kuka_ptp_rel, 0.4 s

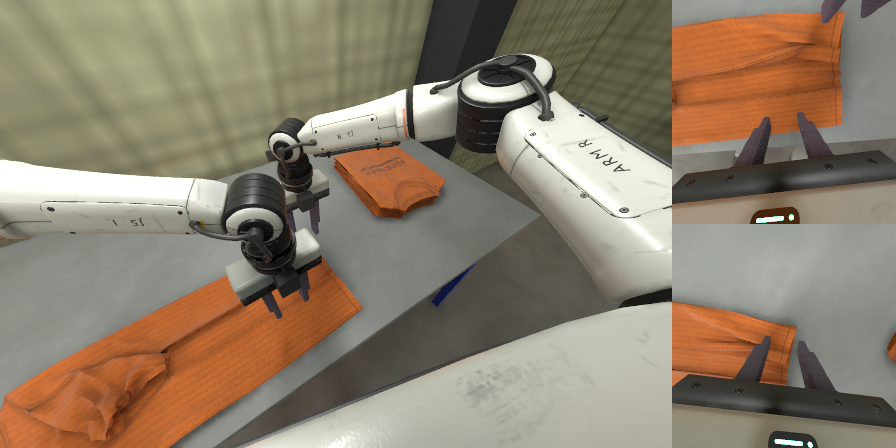R joints 98 12 -114 74 -76 71 42, 522 -55 880, 0 1 -100, 27 -96 -1, 49. L joints 97 15 -103 112 -87 77 114, 339 10 905, 0 1 -100, 30 -95 -1, 48. Torso joints 372. Base. Head -17 49. Camera 145 -23 1338, 63 -20 -75, -30 -96 0

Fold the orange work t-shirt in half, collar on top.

R: PTP_REL {A1 -0.71, A2 -0.55, A3 -0.32, A4 -0.09, A5 -0.50, A6 -0.65, A7 0.07}
L: PTP_REL {A1 -2.75, A2 -14.52, A3 -0.25, A4 -11.49, A5 -0.29, A6 -1.15, A7 2.63}
